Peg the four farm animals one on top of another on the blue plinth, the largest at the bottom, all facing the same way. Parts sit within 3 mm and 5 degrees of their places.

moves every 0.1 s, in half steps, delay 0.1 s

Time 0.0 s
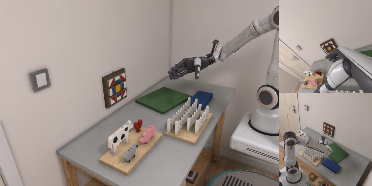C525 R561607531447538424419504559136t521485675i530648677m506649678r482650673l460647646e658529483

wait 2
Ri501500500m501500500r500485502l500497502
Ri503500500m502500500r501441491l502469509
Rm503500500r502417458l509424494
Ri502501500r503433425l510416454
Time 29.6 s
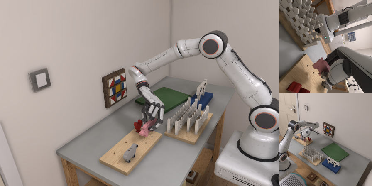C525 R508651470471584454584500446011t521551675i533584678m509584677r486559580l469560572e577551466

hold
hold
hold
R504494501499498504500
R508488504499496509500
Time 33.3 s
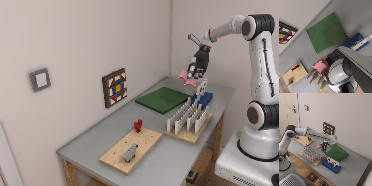C525 R574617546458550424485579560011t521552675i533584678m509585677r486561579l469560572e623537473

R538494541529482514500
R537496539531482513500
R534494535531482511500
R533496534530482509500
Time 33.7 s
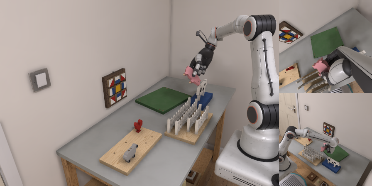C525 R582617555462560430469563571011t521552675i533584678m508585677r486561579l469560572e626538475

R531496532531482507500t503533486
R530496530531484507500
R527496527531484505500
R526498523532484503500
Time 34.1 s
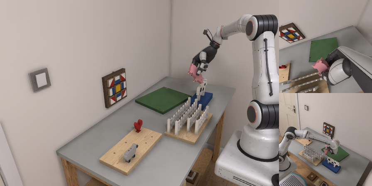C525 R590617564468575442454541579011t521551675i533584678m508584677r486561579l469560572e628538474

R524500522534484502500
R523500520534484500500
R522500518533484498500
R520498517533486498500
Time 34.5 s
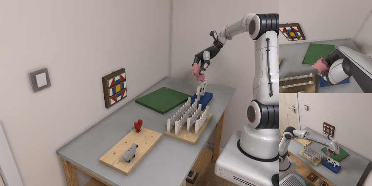C525 R595618570475588459443521580011t521551675i533584678m508584677r486561579l469560572e630536471

R517500516534486496500
R516502512534486494500
R514502510535486491500
R513502508532486490500
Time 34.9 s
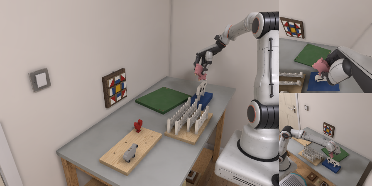C525 R600619575483597481435503576011t521551675i533584678m508584677r486561579l469560572e630534465

R511502507532486488500
R508504506533488485500
R508504504533488484500
R507504502531488484500
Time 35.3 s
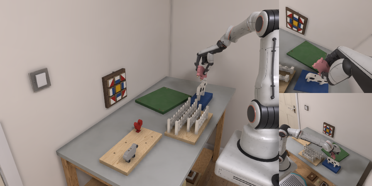C525 R602621578492600501428494569011t521551675i533584678m508584677r486561579l469560572e629531457

R504506501530490482500
R503508501529490480500
R502506499529490478500
R501506497526490477500
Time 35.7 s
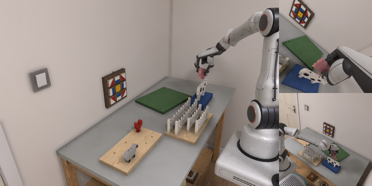C525 R604622580506597524421490561011t521551675i533584678m508584677r486561579l469560572e628530449

R499508496526492477500
R499510496524492476500
R499510496519494480500
R499510498514496485500
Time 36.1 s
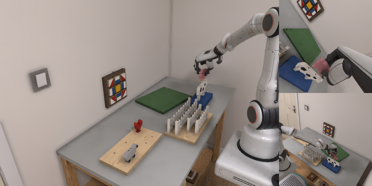C525 R605624581520588542416493554011t521551675i533584678m508584677r486561579l469560572e627529443

R499512498510496491500
R499510498505498494500
hold
R499502498
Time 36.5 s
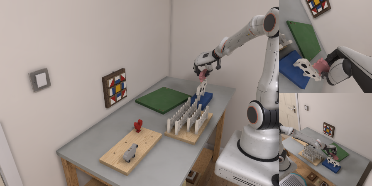C525 R605626581525584548415496552011t521551675i533584678m508584677r486561579l469560572e627529442

hold
hold
R500498500
hold
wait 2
